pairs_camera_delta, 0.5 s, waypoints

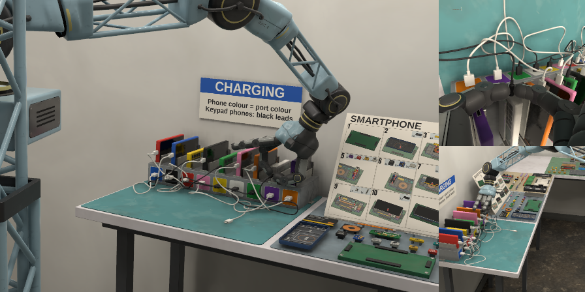R 144 82 1693, -51 77 39, -74 -62 26, 5, tips 0 -15 157, 30 125 156, 0 13 161, -30 124 158. Camera 495, 5 -98 -20

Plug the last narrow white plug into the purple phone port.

position x=+15 y=-27 z=-23 rotation rx=+0.0 ry=-0.2 rz=+0.0 grip=+6 thumb thumb_x=+0 thumb_y=-3 thumb_z=+0 index index_x=+0 index_y=-1 index_z=+1 middle middle_x=+0 middle_y=+3 middle_z=-1 ring ring_x=+0 ring_y=+1 ring_z=-1
